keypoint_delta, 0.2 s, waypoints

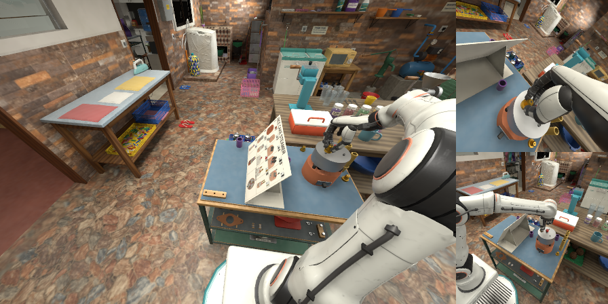R 478 476 517, 0 100 -1, -20 1 98, 9, tips 22 49 176, 34 82 178, 9 76 177, -14 60 79, -31 60 72. Base. Camera 730, 0 71 71, 100 0 0

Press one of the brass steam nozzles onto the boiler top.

R500499500500501508503501491t502521493i498488495m499491495r500500500l501500500 B500500500
